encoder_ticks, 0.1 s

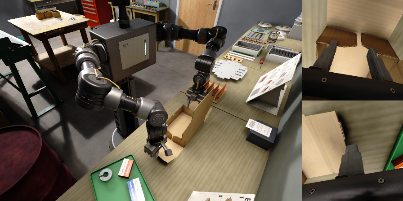R joints 100 26 -124 88 -61 9 -35, 570 -257 52, 1 -1 -100, 12 -99 1, 0. L joints 95 22 -107 102 -67 3 87, 508 121 80, 1 -13 -99, 99 13 -1, 56. Torso joints 775. Base. Camera 862 -543 776, -55 50 -66, 68 73 -1
3182,2339,638,3045,1351,2153,1652,0,3130,2296,834,3205,1287,2080,3038,56,775,0,0,2048

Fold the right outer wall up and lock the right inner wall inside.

3197,2312,662,3057,1333,2170,1688,5,3120,2296,828,3199,1296,2064,3034,56,774,0,0,2048
